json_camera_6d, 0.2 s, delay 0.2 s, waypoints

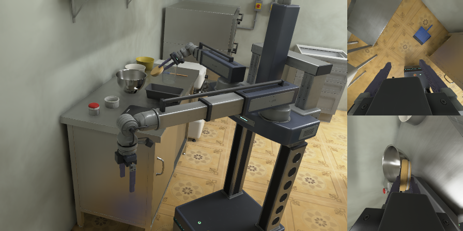R -84 -325 1985, -82 53 20, 55 65 52, 24. L -172 243 1066, -8 89 46, -51 -43 75, 80. Camera 1702, 8 -89 -46
{"right": {"position": [-0.084, -0.325, 1.985], "rotation": [-0.150, -0.539, 0.829, 0.549, 0.652, 0.524], "gripper": 0.024}, "left": {"position": [-0.172, 0.243, 1.066], "rotation": [-0.858, 0.175, -0.483, -0.508, -0.430, 0.747], "gripper": 0.080}}

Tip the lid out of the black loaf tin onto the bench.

{"right": {"position": [-0.089, -0.356, 2.011], "rotation": [0.135, -0.478, 0.868, 0.499, 0.789, 0.357], "gripper": 0.000}, "left": {"position": [-0.172, 0.243, 1.066], "rotation": [-0.858, 0.175, -0.482, -0.507, -0.430, 0.747], "gripper": 0.080}}
